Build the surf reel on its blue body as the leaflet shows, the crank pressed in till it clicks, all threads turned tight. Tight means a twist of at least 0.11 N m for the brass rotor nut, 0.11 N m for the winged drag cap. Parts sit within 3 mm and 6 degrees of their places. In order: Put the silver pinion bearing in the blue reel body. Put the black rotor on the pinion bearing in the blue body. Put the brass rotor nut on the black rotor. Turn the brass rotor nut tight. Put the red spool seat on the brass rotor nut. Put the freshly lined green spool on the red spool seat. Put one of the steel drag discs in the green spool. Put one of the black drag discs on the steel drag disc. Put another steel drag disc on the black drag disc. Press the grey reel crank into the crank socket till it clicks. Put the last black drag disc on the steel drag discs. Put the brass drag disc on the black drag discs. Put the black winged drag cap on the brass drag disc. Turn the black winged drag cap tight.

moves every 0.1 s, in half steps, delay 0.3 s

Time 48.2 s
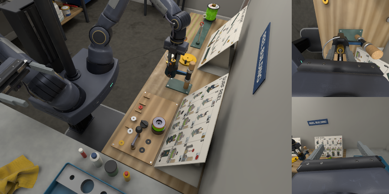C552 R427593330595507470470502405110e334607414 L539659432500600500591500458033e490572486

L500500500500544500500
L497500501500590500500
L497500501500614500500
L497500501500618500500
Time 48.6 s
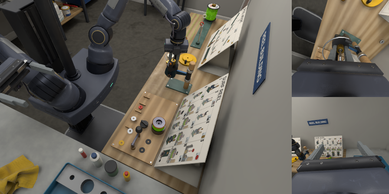C552 R427594330595507470470502405110e334607414 L539659432500600500600500495024e488570483

L497500501500618500490e514518520
L498500499500618500500
L498500499500616500500
L498500499500618500500
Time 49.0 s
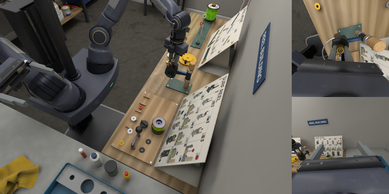C552 R427594330595507470470502405110e334607414 L539659432500600500563500423024e490572486

L497500501500618500500
L497498501500618500500
L497498501500614500500
L497498501500616500500e518526522
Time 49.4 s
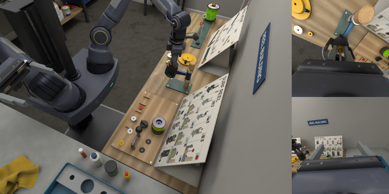C552 R427593330595507470470502405110e334607414 L539659432500600500485500401024e493576490

L498498499500614500500
L498498499500616500500
L498498499500618500500
L497498501500616500500
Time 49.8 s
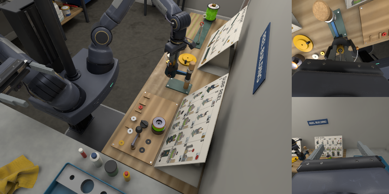C552 R427593330595507470470502405110e334607414 L539659432500600500417500444024e496580494

L497498501500618500500
L497498501500618500500
L498498499500616500500e521536516
L498498499500614500500
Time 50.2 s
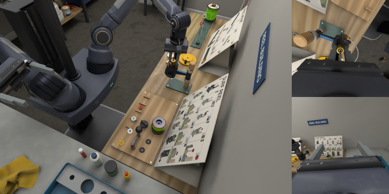C552 R427593330595507470470502405110e334607414 L539659432500600500403500525024e499585497

L498498499500614500500
L497498501500616500500
L497498501500618500500
L497498501500618500500
